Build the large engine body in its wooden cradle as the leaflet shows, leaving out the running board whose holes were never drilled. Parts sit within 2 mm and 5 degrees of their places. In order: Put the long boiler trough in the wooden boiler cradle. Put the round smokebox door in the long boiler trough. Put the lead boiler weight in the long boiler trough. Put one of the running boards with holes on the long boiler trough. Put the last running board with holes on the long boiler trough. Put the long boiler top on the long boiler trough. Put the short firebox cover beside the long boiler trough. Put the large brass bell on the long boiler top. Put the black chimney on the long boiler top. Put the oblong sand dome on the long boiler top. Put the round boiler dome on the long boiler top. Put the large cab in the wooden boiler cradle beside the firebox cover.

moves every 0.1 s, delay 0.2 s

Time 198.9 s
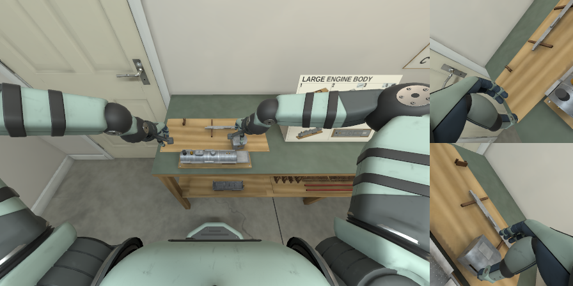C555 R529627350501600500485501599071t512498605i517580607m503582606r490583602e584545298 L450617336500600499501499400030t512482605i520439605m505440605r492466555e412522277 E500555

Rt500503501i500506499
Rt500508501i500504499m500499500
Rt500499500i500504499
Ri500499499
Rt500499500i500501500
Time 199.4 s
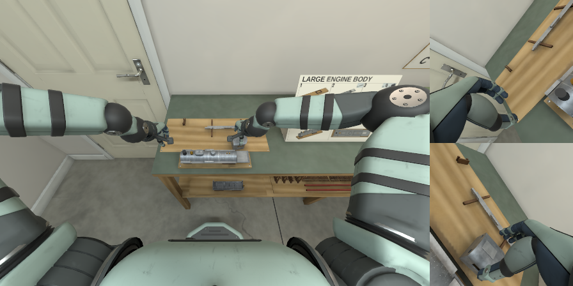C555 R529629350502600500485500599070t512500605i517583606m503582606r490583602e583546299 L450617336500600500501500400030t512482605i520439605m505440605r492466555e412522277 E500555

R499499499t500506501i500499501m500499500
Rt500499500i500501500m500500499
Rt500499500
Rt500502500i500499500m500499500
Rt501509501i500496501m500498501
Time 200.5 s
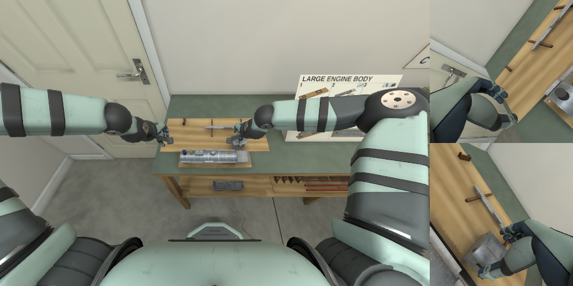C555 R529633350502600500485501599068t512501606i517584606m504579606r490582602e583549300 L450617336500600499501499400030t512482605i520439605m505440605r492466555e412522277 E500555

R501512499t501520500i500492500m500493500r500495500
R501505498t501517500i500494500m500495500
Rt501507500i500499499m500499500r500495500
Ri500499499
Rt502516499i500494499m500498500
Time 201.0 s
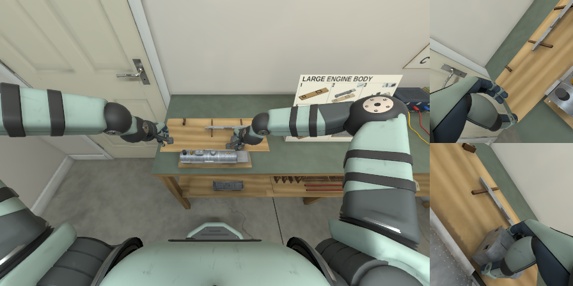C555 R529641350502600500485500599058t512505605i517577608m504574605r490578602e582554302 L450617336500600500501500400030t512482605i520439605m505440605r492466555e412522277 E500555

Rt503522499i500491500m500496500
Ri500490500
Rt503522497i500489499m500492499r500496500
R500501500
Rr500495500
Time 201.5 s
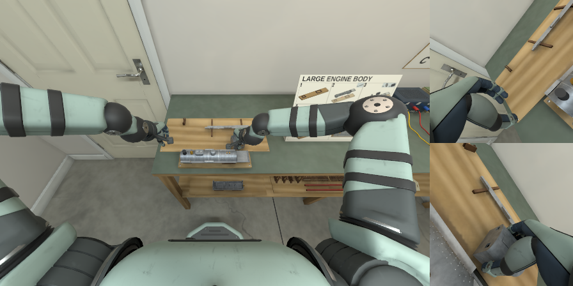C555 R529642350502600500485501599054t512508606i517574607m504575605r490576602e582554303 L450617336500600500501500400030t512482605i520439605m505440605r492466555e412522277 E500555

R500500499
R500495499
R500489498
R500479499
R500471499
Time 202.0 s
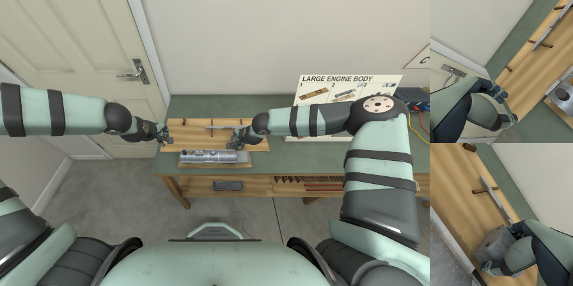C555 R529641350503600499485501599053t514508605i517574606m503574605r490574602e582553302 L450617336500600499501499400030t512482605i520439605m505440605r492466555e412522277 E500555

R500467499t499521496
R500468498
R500469498e504487493
R501471495
R503477483500503500500
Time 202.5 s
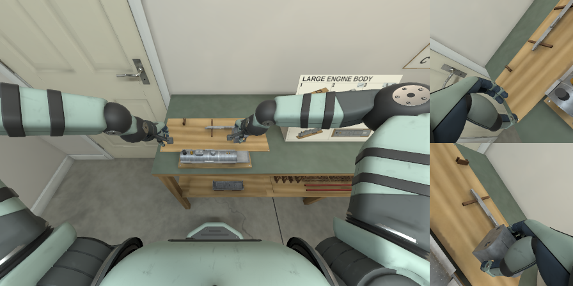C555 R529626350502600500485500599053t514508605i517574606m503574605r490574602e583545299 L450617336500600500501500400030t512482605i520439605m505440605r492466555e412522277 E500555

R504483469499507500500
R505491458499509500500t498521497
R506499455500509500500
R505509465500507500500
R503516478500505500500
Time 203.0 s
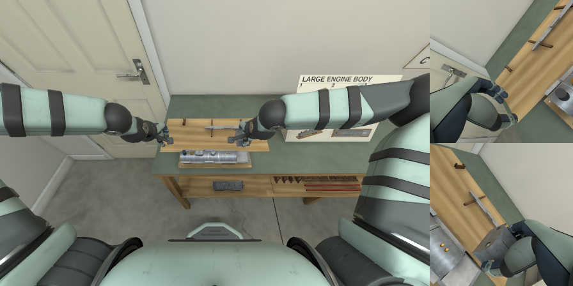C555 R531618336502600499496501600053t513508605i517574606m503574605r490574602e584537294 L450617336500600500501500400030t512482605i520439605m505440605r492466555e412522277 E500555

R502522490499503500500
R500522496
R500517499e498515509
R500511499
R501506498
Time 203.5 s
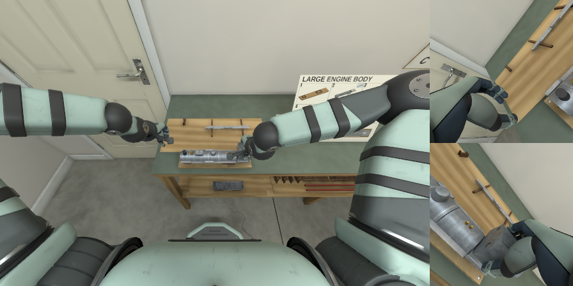C555 R532627328502600499502501600053t513508605i517574606m503574605r490574602e580538296 L450617336500600499501499400030t512482605i520439605m505440605r492466555e412522277 E500555

hold
R500499499
hold
hold
R499500499500499500500
R498501498500498500500
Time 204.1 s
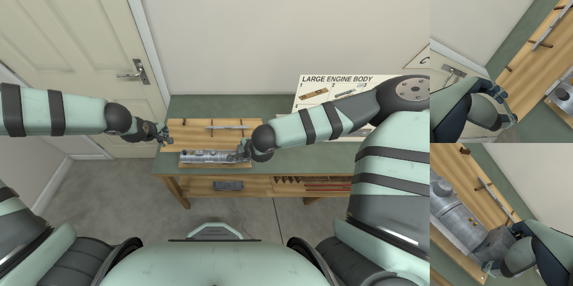C555 R532630328502600499502501600053t513508605i517574606m503574605r490574602e580541298 L450617336500600500501500400030t512482605i520439605m505440605r492466555e412522277 E500555

R498501498
hold
hold
hold
R501501499
R501502499
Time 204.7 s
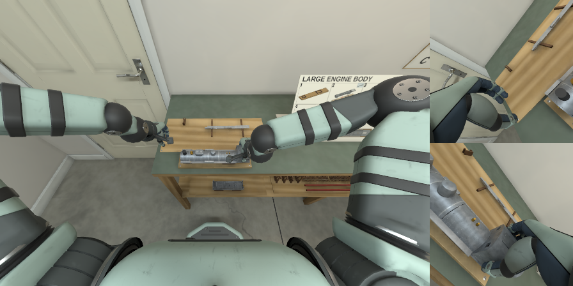C555 R531630328502600499500501600053t513508605i517574606m503574605r490574602e580541298 L450617336500600499501500400030t512482605i520439605m505440605r492466555e412522277 E500555

R501503499
R500503498
R500502498
R500500499
hold
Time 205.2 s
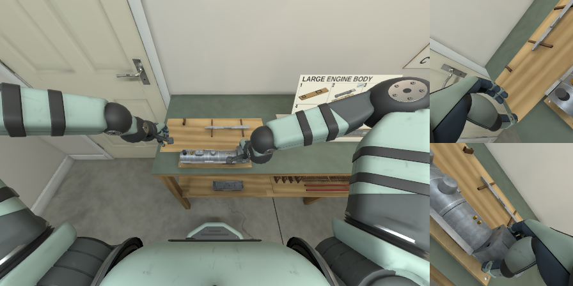C555 R531632328502600499500501600053t513508605i517574606m503574605r490574602e579542299 L450617336500600499501499400030t512482605i520439605m505440605r492466555e412522277 E500555

hold
hold
R500501499t499516499i500492500m500494500r501497500
Rt500505500i500497500m500498500r500499500
Rt501500500i500501500m500501500r500501500
Rt500499500
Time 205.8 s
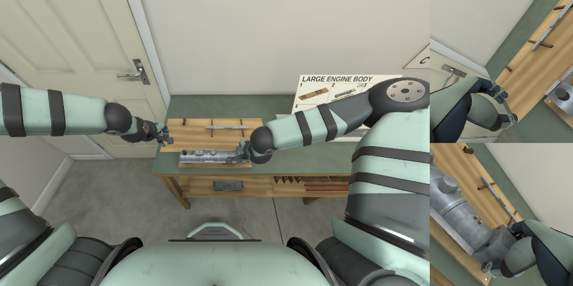C555 R531632328502600499500501600053t512508605i517574606m503574605r490574602e579543299 L450617336500600500501500400030t512482605i520439605m505440605r492466555e412522277 E500555

Ri500501500m500501500r500501500
Ri500501500m500501500r500502500
Rt500498500i500503501m500503500r500503500
Rt500492500i500507500m500506500r500506500
Rt500491499i500508499
Rt500494499i500507498m500503500r500503500
Rt500498500i500506498
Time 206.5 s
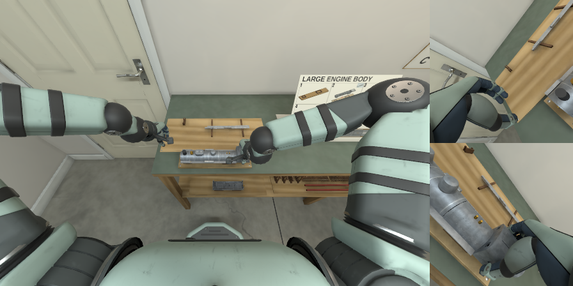C555 R531633328502600499500501600066t513502605i517581607m503579605r490580602e579543299 L450617336500600499501499400030t512482605i520439605m505440605r492466555e412522277 E500555

Ri500503499
Ri501500500
Ri500498500
Ri500497501
R500497499i500497500
R501484499i500497500
R501471499i500497500
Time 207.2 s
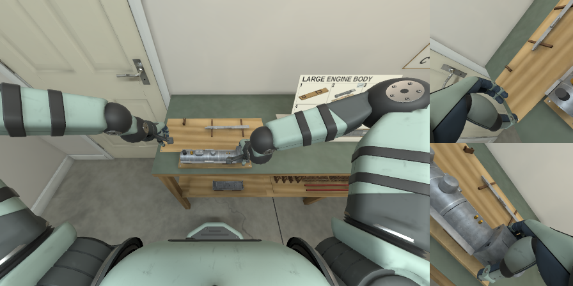C555 R531633328502600499500501600073t513498605i518585605m503581605r490581602e579543299 L450617336500600500501500400030t512482605i520439605m505440605r492466555e412522277 E500555

R501465498i500498500
R503465499
R515469505e524491482
R528475512501499500500
R539483517
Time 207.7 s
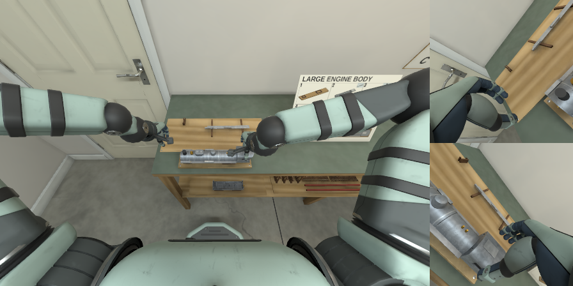C555 R532619328502600499500501600071t513498605i518581605m503581605r490581602e583534293 L450617336500600500501500400030t512482605i520439605m505440605r492466555e412522277 E500555

R542490517501500500500
R529500511
R512508504
R502508500
hold
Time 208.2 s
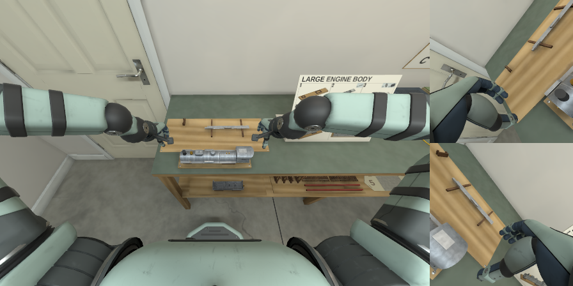C555 R548612335502600500500500600070t513498605i518581605m503581605r490581602e600537282 L450617336500600500501500400030t512482605i520439605m505440605r492466555e411522277 E500555

hold
hold
R500499499
hold
hold
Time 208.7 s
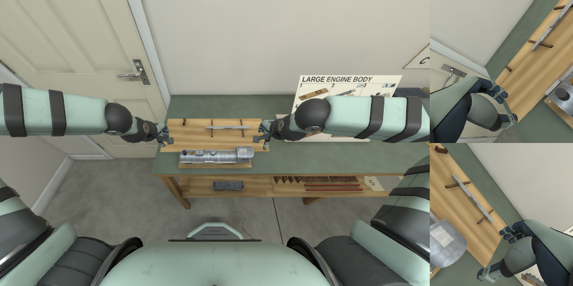C555 R549614336502600500500500600070t513498605i518581605m503581605r490581602e601539282 L450617336500600500501500400030t512482605i520439605m505440605r492466555e412522277 E500555

hold
hold
hold
hold
hold
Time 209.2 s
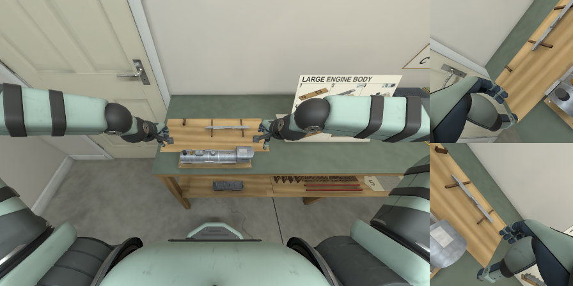C555 R549614336502600500500500600070t513498605i518581605m503581605r490581602e601539282 L450617336500600500501500400030t512482605i520439605m505440605r492466555e412522277 E500555

hold
hold
hold
hold
hold
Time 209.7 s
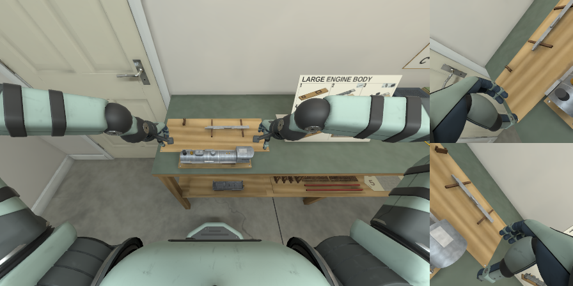C555 R549614336502600500500500600070t513498605i518581605m503581605r490581602e601539282 L450617336500600500501500400030t512482605i520439605m505440605r492466555e412522277 E500555

done
